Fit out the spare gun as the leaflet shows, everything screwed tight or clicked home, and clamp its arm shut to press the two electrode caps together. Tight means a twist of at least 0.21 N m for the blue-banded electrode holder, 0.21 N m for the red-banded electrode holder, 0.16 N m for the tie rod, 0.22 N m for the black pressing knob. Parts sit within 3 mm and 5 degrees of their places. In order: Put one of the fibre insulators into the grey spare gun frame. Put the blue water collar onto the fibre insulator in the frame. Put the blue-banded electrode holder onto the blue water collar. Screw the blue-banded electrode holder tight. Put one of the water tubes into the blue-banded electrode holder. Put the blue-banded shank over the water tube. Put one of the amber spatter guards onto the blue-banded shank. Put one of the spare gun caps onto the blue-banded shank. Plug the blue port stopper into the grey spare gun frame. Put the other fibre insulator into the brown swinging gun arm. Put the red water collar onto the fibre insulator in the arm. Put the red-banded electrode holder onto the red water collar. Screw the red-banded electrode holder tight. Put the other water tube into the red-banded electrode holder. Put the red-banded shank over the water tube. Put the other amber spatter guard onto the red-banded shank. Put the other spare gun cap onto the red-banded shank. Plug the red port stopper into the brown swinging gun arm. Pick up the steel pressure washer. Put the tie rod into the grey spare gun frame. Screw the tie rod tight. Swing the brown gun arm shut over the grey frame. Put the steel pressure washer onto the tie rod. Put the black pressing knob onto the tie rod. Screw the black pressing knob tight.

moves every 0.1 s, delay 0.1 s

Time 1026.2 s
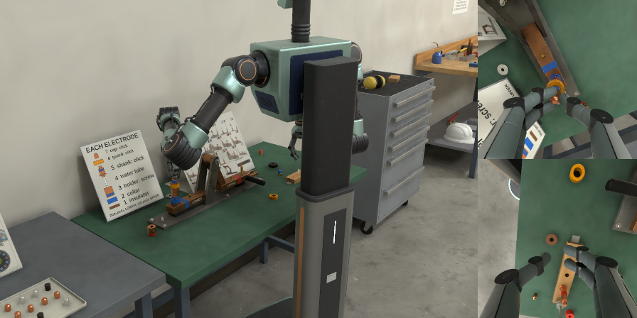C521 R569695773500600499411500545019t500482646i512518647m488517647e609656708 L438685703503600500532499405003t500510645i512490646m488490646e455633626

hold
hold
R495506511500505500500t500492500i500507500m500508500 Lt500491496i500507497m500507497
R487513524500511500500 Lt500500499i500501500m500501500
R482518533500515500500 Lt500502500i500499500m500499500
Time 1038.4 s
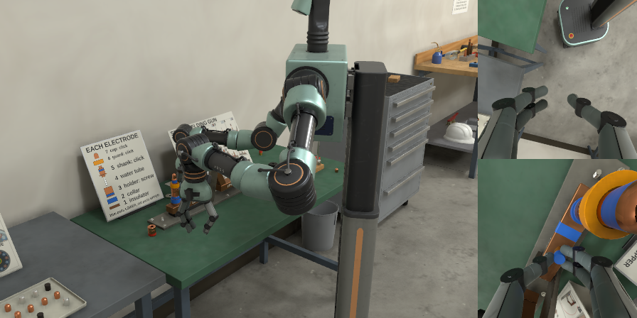C521 R450709718506600503402505520008t500488646i512513647m488512646e526647703 L471667564502600502590499456029t500524645i512478646m488478646e530613510

hold
hold
hold
hold
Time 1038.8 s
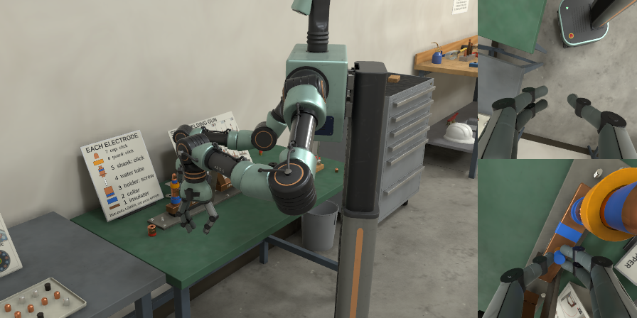C521 R450709718506600503402505520008t500488646i512513647m488512646e526647703 L471667564502600502590499456029t500524645i512478646m488478646e530613511

R502500502
hold
hold
hold
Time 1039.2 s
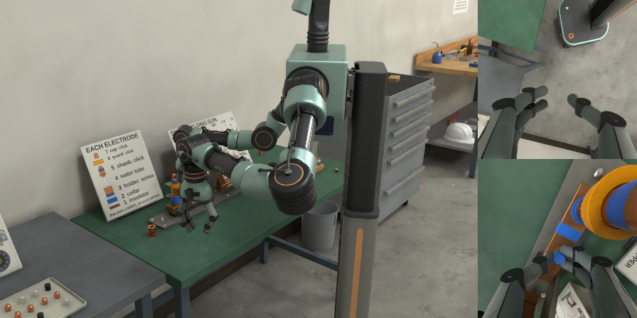C521 R450709718506600503402505520007t500488646i512513647m488512646e526647703 L471667564502600502590499456029t500524645i512478646m488478646e530613511

Rt500515493i500486494m500490496
Rt500521489i500481491m500485494
R501503501i500480491
R502507501t500521489
R502509501
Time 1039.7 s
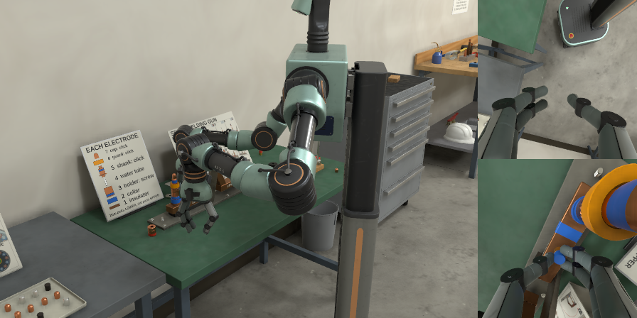C521 R450710718506600503402505520006t500489645i512512647m488511646e526647703 L471667564502600502590499456029t500524645i512478646m488478646e530613511

R502509501
R502510501
R502513501
Rt500521489i500482492m500486494
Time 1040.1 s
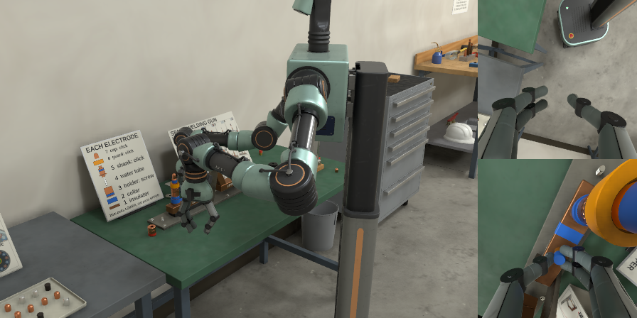C521 R450711718505600503402504520005t500489645i512512646m488510646e525647703 L472667564502600502590499456029t500524645i512478646m488478646e530614511

R502510502
R502505502
R502499502
R502496502
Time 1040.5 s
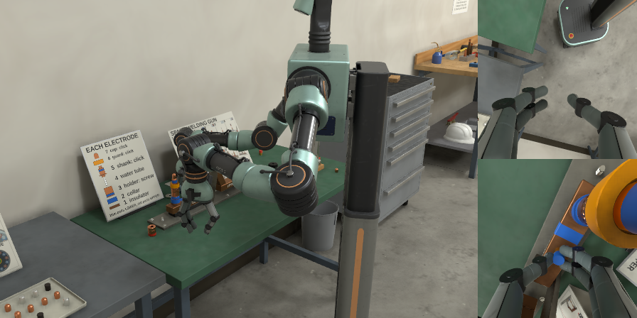C521 R450711718505600503402504520006t500488645i512512646m488510645e525647703 L471667564502600502590499457029t500524645i512478646m488478646e530614511

R502495501
R502494501
hold
hold
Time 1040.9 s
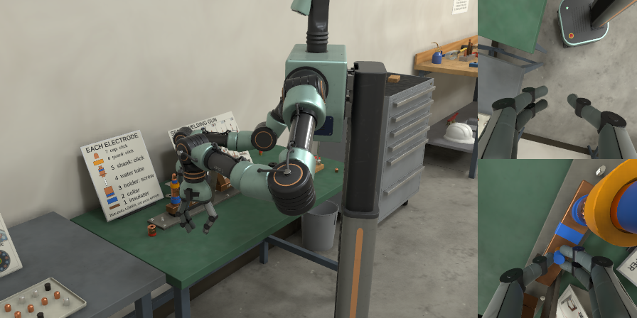C521 R450711718506600503402505520006t500488645i512512647m488510646e526647703 L471667564502600502590499456029t500524645i512478646m488478646e530613510

Rt500516492i500485494m500489495
Rt500506498i500495499m500496499
Rt500499500i500501500m500501500
Rt500498500i500502500m500502500
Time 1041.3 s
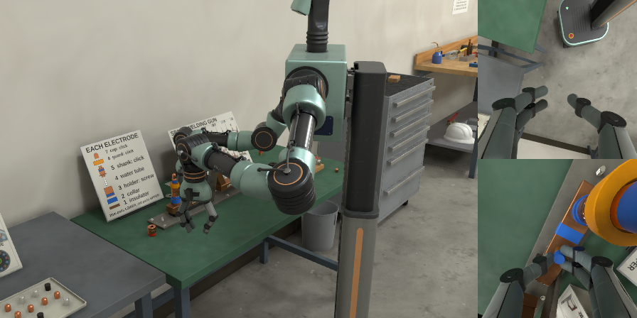C521 R451711718506600503402505520008t500487646i512514648m488512647e526647703 L471667564502600502590499456029t500524645i512478646m488478646e530613510

Rt500497499i500503499m500503499
Rt500496499i500503499m500503499
Rt500490500i500509499m500511500
Ri500510499m500509500
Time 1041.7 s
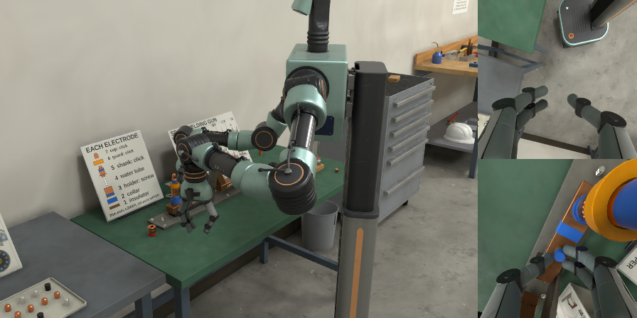C521 R451710718506600503402505520018t500483645i512518647m488516646e526647703 L471667564502600502590499456029t500524645i512478646m488478646e530613511

Ri500506500m500507501
Rt500497500i500502500
Ri500499500
Rt500499500
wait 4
R501497501
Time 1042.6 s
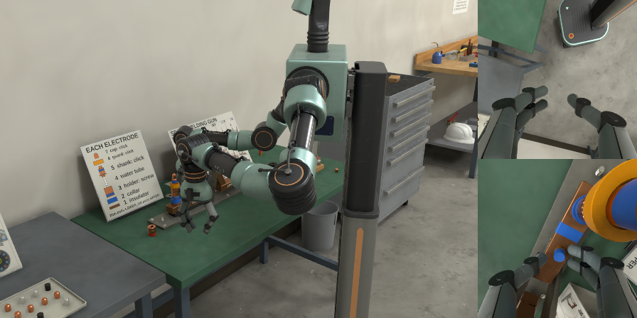C521 R451710718506600503402505520031t500476646i512524646m488523647e526647703 L471667564502600502590499456029t500524645i512478646m488478646e530613511

R503487501
R506477501500499500500
R517475500500497500500
R528479500500495500500
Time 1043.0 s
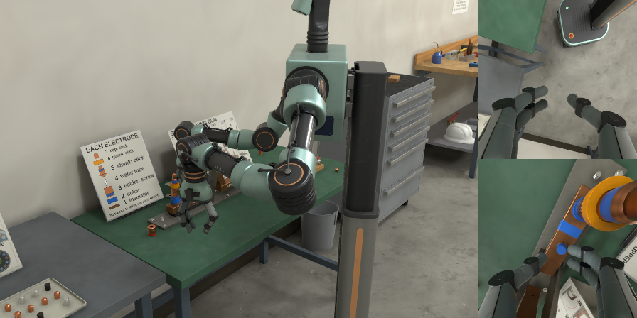C521 R453702718505600503402505518031t500476646i512524646m488523647e529649702 L471667564502600502590499456029t500524645i512478646m488478646e530613511

R539489500499492500500
R548498500499490501500
R552504500499489501500
R551506500499490500500
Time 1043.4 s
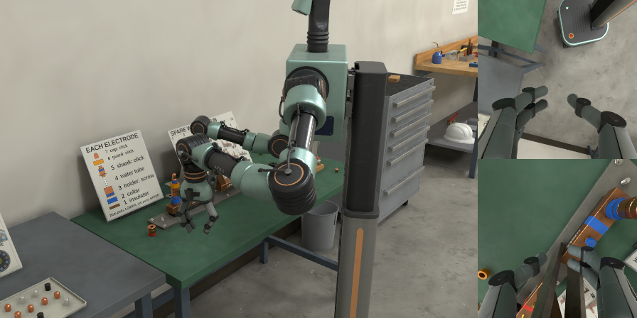C521 R472700717503600503400503505031t500476646i512524646m488523647e547656701 L471667564502600502590499456029t500524645i512478646m488478646e530613511

R550506500499490500500
R550506499499490501500
R550506500499490501500
R549505500499490500500
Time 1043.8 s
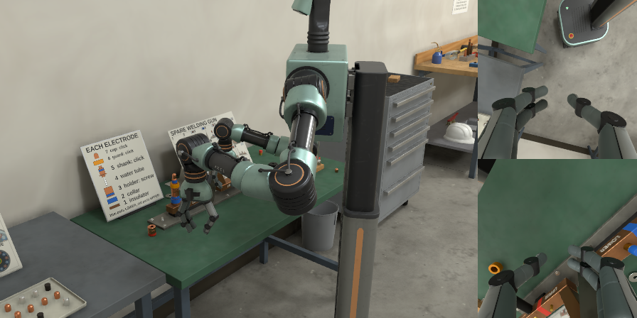C521 R493703717501600502400502490031t500476646i512524646m488523647e569659702 L471667564502600502590499456029t500524645i512478646m488478646e530613511

R540504500499491500500
R529503500499494500500
R516502500
R506500500500499500500
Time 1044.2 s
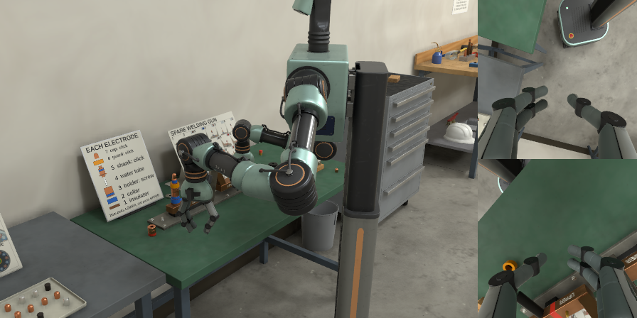C521 R505704717501600501402501481031t500476646i512524646m488523647e583657705 L471667564502600502590499456029t500524645i512478646m488478646e530614511

hold
hold
R501500501
hold
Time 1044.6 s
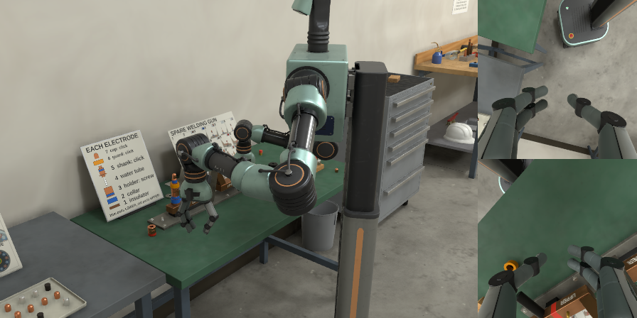C521 R505704717501600501402501481031t500476646i512524646m488523647e583657705 L471667564502600502590499456029t500524645i512478646m488478646e530614511

Rt500497501i500502501m500503501
Rt500485504i500514504m500515503
Rt500467504i500532504m500532503
Rt500459501i500539501m500543500
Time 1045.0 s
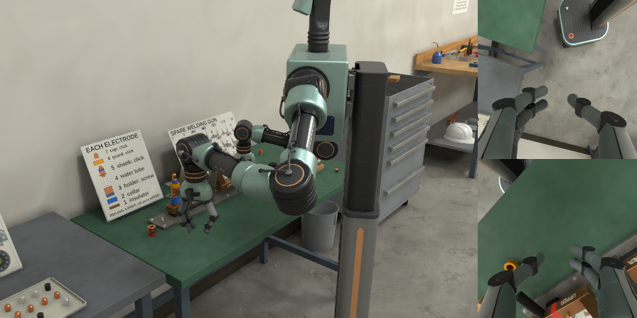C521 R505704717501600501402501481057t500462649i512536650m488536650e583657705 L471667564502600502590499456029t500524645i512478646m488478646e530614511

Rt500464497i500537497
Rt500479496i500524496m500524496
Rt500488496m500511497
Ri500505498
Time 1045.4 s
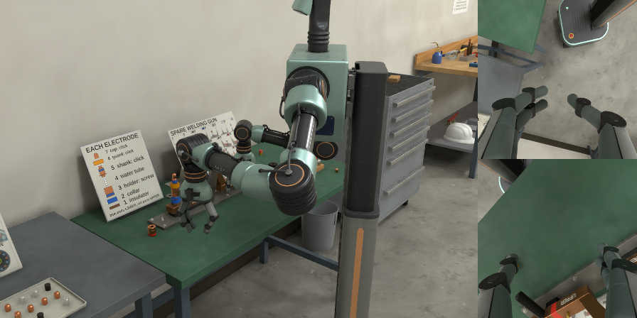C521 R505704717501600501402501481126t500427647i512573648m488572648e583657705 L471667564502600502590499456029t500524645i512478646m488478646e530614511

Rt500497499
B499498500
B495491500
Rt500501500 B489480500
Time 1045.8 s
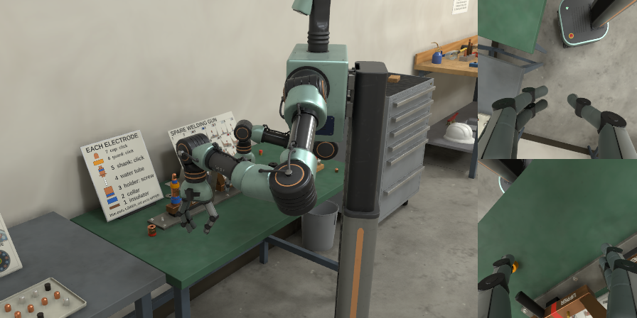C521 R506704717501600502402502481126t500424645i512574647m488574647e584657706 L471667564502600502590499456029t500524645i512478646m488478646e531614512

B482469499
B477460499
B472452499
B469447500
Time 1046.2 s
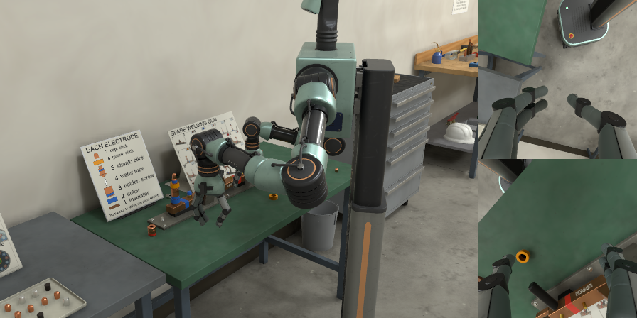C521 R519704732501600501402501481126t500425645i512574647m488574647e596657720 L484667579502600502590499456029t500524645i512478646m488478646e542613526

B468444499
B468443499
B467442499
B468445499
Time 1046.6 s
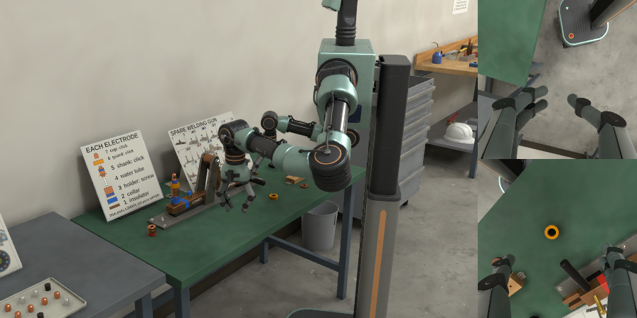C521 R537704753501600501402501481126t500425645i512574647m488574647e614657741 L502667600502600502590499456029t500524645i512478646m488478646e561614547

B471450499
B474455499
B478462500
B484473500
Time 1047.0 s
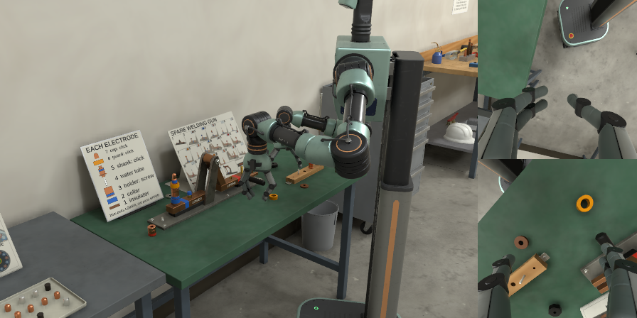C521 R553704770501600501402501481126t500425645i512574647m488574647e629657758 L517667618502600501590499456029t500524645i512478646m488478646e575614564

B491484500
hold
hold
hold
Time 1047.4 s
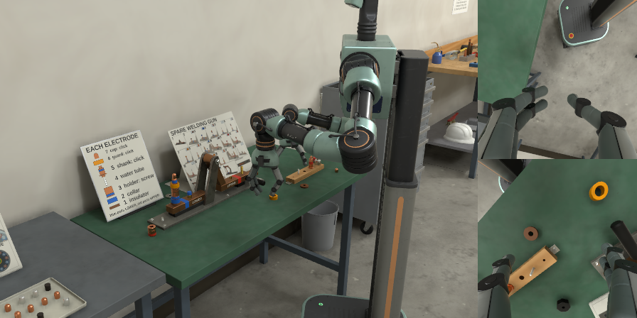C521 R555704774501600501402501481126t500425645i512574647m488574647e632657761 L520667621502600502590499456029t500524645i512478646m488478646e578614567

hold
hold
hold
hold
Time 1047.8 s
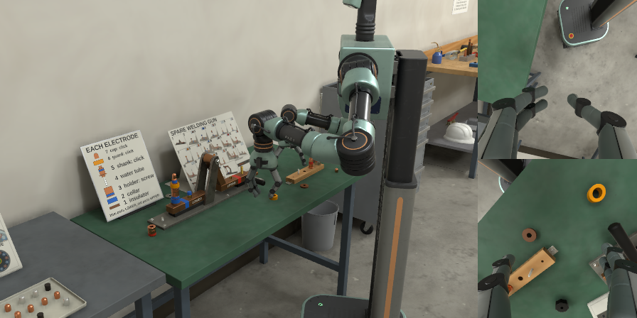C521 R555704773501600501402501481126t500425645i512574647m488574647e632657761 L520667621502600502590499456029t500524645i512478646m488478646e578613567

hold
hold
hold
R503501500t500501500i500499500m500499500
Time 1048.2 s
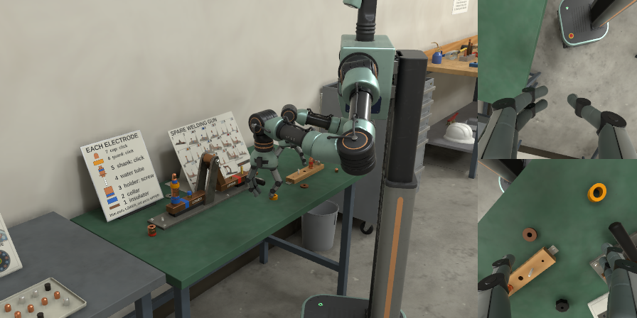C521 R555704773501600501402501481126t500425645i512574647m488574647e632657761 L520667621502600502590499456029t500524645i512478646m488478646e578614567

R515510501500497500500t500509500i500491500m500491500
R528521501499494501500t500512500i500488500m500488500
R537529501499492501500t500511500i500489500m500489500
R540531500499492501500t500508499i500489499m500490499
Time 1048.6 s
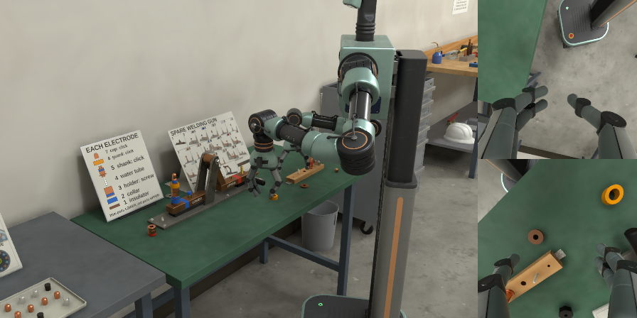C521 R565712773501600501403501474109t500436646i512563647m488562647e643654763 L520667621502600502590499456029t500524645i512478646m488478646e578613567

R531529500499494501500t500507500i500489500m500489500
R520525500499496500500t500506500i500489500m500489500
R509514501500498500500t500506500i500488500m500488500
Rt500507500i500488497m500489497
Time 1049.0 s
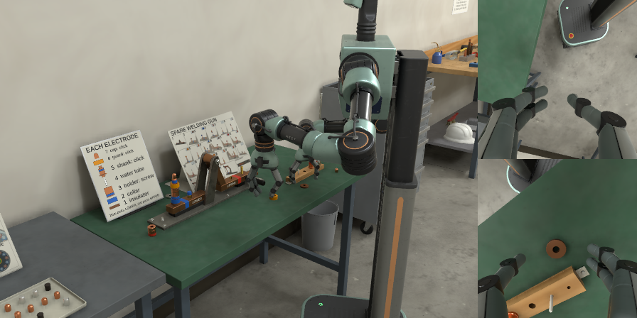C521 R574722773500600500405500468089t500444646i512550647m488550647e651650763 L520667621502600502590499456029t500524645i512478646m488478646e578614567

Rt500507500i500488493m500489493
R500499500t500508500i500487487m500488487
Rt500509498i500490487m500490487
Rt500509494i500497493m500496493
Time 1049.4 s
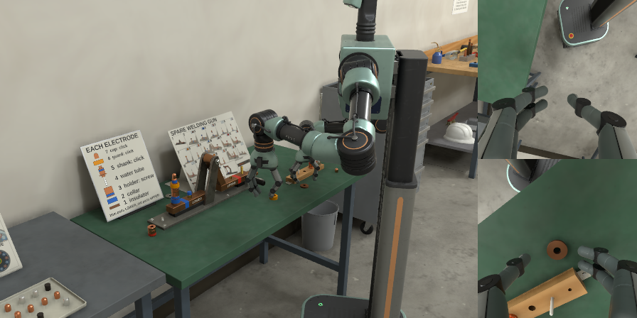C521 R574722773500600500405500468064t500453645i512534635m488534635e651650763 L520667621502600502590499456029t500524645i512478646m488478646e578614567

Rt500509491i500498495m500498495
R501501500t500510488
R501508500t500504493i500499498m500499498
R501516500500501500500t500503495
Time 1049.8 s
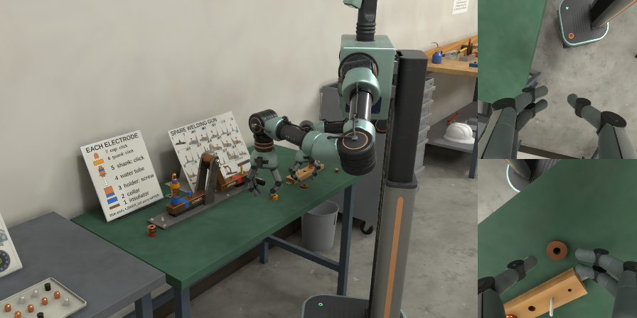C521 R574724773500600500405500468050t500465634i512532631m488532631e651650763 L520667621502600502590499456029t500524645i512478646m488478646e578614567

R501518500t500502497
R501516500t500503500i500499500m500498500
R501513501t500505501i500495499m500495499
R501510501t500501498i500501500m500500499
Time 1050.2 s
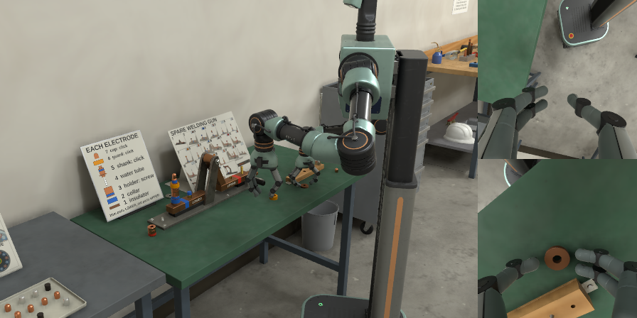C521 R574731773500600500405500469047t500467632i512531630m488531631e650651761 L520667621502600502590499456029t500524645i512478646m488478646e578614567

Ri500501500m500501500
R500502500t500498499
Rt500498499
hold
Rt500504500i500496501m500496501
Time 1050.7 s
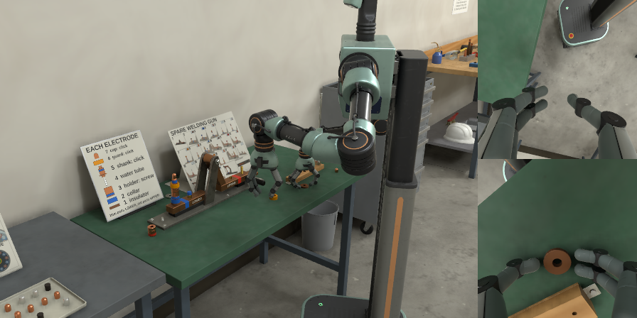C521 R574732773500600500405500468047t500466629i512531630m488531630e649652761 L520667621502600502590499456029t500524645i512478646m488478646e578614567

hold
Ri500495500m500495500
Rt500506500i500495500m500495500
Ri500495500m500495500
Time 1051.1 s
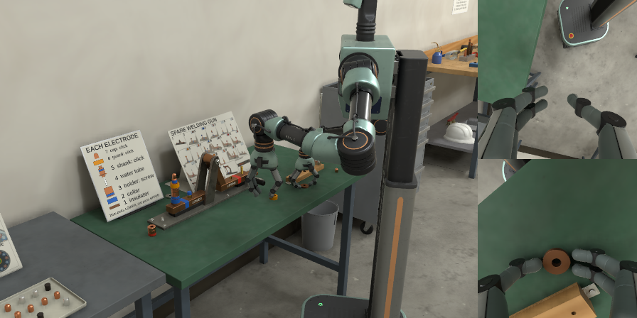C521 R574732773500600500405500468038t500471630i512526630m488526630e649652761 L520667621502600502590499456029t500524645i512478646m488478646e578614567

Ri500495500m500495500
Rt500503500i500495500m500495500
Rt500498500i500498500m500498500
Rt500502498i500498499m500498499
Rt500506497i500495498m500495498
R501499500t500510496i500493497m500493497
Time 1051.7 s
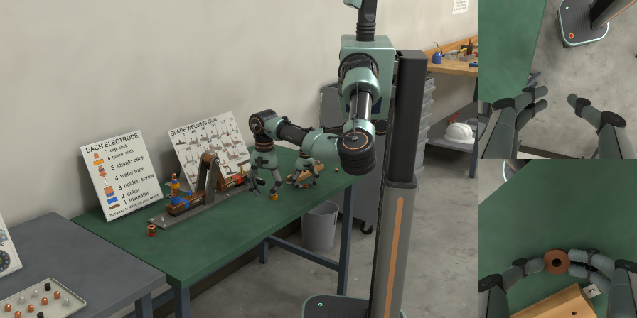C521 R574732773500600500405500468031t500474629i512522630m488522630e649652761 L520667621502600502590499456029t500524645i512478646m488478646e578614567

R500492500
R499485500t500510496i500491497m500491497
R498481501500501500500
R496480501
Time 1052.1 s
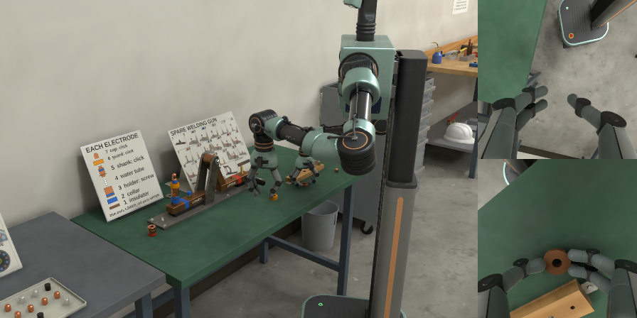C521 R574728773500600500405500469029t500476629i512522630m488522630e650651761 L520667621502600502590499456029t500524645i512478646m488478646e578614567

R493481501500503500500
R487481502500505500500
R475481503500508500500
R462481503500511500500
